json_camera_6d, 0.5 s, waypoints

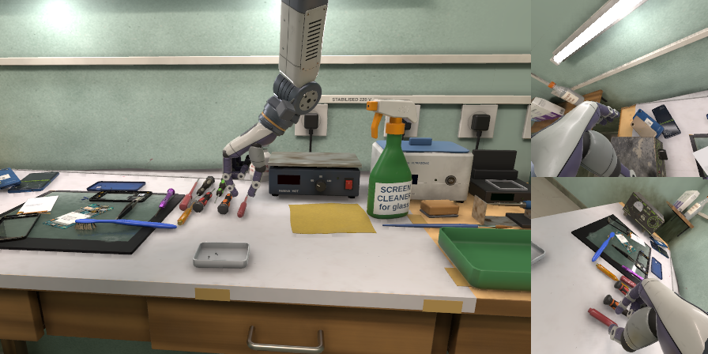R -45 27 759, 0 96 28, -100 -2 7, 8, tips 15 31 124, 15 64 126, 6 44 75, -10 40 66, -22 39 59. L -604 -290 705, 0 96 27, 42 25 -87, 96, tips 15 12 123, 21 -106 124, 4 -106 125, -13 -107 122, -28 -104 102. Base. Camera 278, 0 -96 -27
{"right": {"position": [-0.045, 0.027, 0.759], "rotation": [-0.073, 0.275, -0.959, -0.997, -0.018, 0.070], "gripper": 0.008, "thumb": [0.015, 0.031, 0.124], "index": [0.015, 0.064, 0.126], "middle": [0.006, 0.044, 0.075], "ring": [-0.010, 0.040, 0.066], "little": [-0.022, 0.039, 0.059]}, "left": {"position": [-0.604, -0.290, 0.705], "rotation": [0.909, -0.118, 0.399, 0.416, 0.248, -0.875], "gripper": 0.096, "thumb": [0.015, 0.012, 0.123], "index": [0.021, -0.106, 0.124], "middle": [0.004, -0.106, 0.125], "ring": [-0.013, -0.107, 0.122], "little": [-0.028, -0.104, 0.102]}, "base": [0.000, 0.000, 0.000]}

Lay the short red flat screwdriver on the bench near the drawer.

{"right": {"position": [-0.046, 0.055, 0.768], "rotation": [-0.074, 0.275, -0.959, -0.997, -0.018, 0.072], "gripper": 0.008, "thumb": [0.015, 0.031, 0.124], "index": [0.015, 0.064, 0.126], "middle": [0.006, 0.044, 0.075], "ring": [-0.010, 0.040, 0.066], "little": [-0.021, 0.039, 0.060]}, "left": {"position": [-0.604, -0.290, 0.705], "rotation": [0.909, -0.118, 0.399, 0.416, 0.248, -0.875], "gripper": 0.096, "thumb": [0.015, 0.012, 0.123], "index": [0.021, -0.106, 0.124], "middle": [0.004, -0.106, 0.125], "ring": [-0.013, -0.107, 0.122], "little": [-0.028, -0.104, 0.102]}, "base": [0.000, 0.000, 0.000]}
